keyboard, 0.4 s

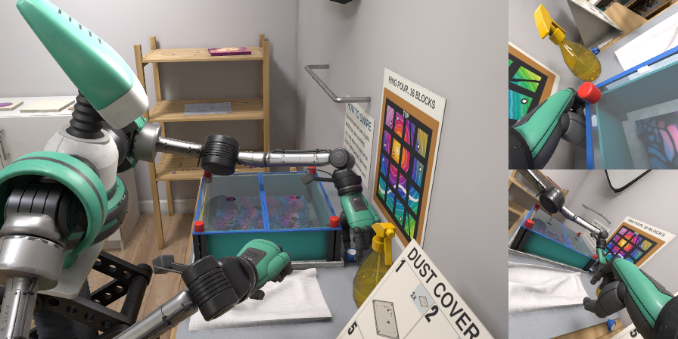R 10 468 609, 22 88 42, 41 -47 78, 17, tips 15 25 124, 15 69 126, 6 44 74, -10 40 66, -21 39 60. L 224 575 857, 0 100 0, -30 0 95, 16, tips 15 -25 124, 15 -69 125, 7 -43 70, -9 -40 61, -21 -39 55. Base. Camera 613, -1 39 92, 100 2 0

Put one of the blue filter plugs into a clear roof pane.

L> r7 w1 x15 middle 0 0 -3 ring -1 -1 -4 little -1 -1 -3
